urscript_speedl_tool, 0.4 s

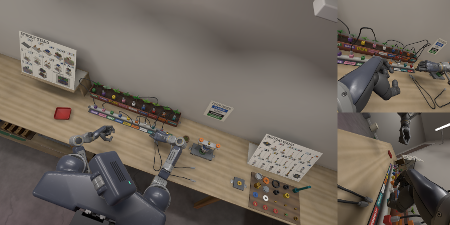R 101 1372 617, -28 81 52, -93 -36 6, 12, tips 17 28 106, 17 66 107, 7 44 75, -10 40 66, -21 39 60. L -178 1267 555, 84 53 -11, -13 0 -99, 11, tips 18 -28 106, 17 -66 108, 6 -43 74, -10 -40 66, -21 -39 60. Base. Camera 1471, 13 85 51, 99 -15 0

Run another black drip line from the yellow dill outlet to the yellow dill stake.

speedl(in_tool([0.070, -0.101, 0.079, 0.38, -0.10, -0.78]), a=5) # right
rq_move(221) # right
set_thumb([0.000, 0.000, 0.000]) # right
set_index([0.000, 0.000, 0.000]) # right
set_middle([0.000, 0.000, 0.000]) # right
set_ring([0.000, 0.000, 0.000]) # right
set_little([0.000, 0.000, 0.000]) # right
speedl(in_tool([0.001, 0.000, 0.001, 0.00, 0.00, 0.00]), a=5) # left
rq_move(223) # left
set_thumb([0.000, 0.000, 0.000]) # left
set_index([0.000, 0.000, 0.000]) # left
set_middle([0.000, 0.000, 0.000]) # left
set_ring([0.000, 0.000, 0.000]) # left
set_little([0.000, 0.000, 0.000]) # left
set_base([0.000, 0.000, 0.000])
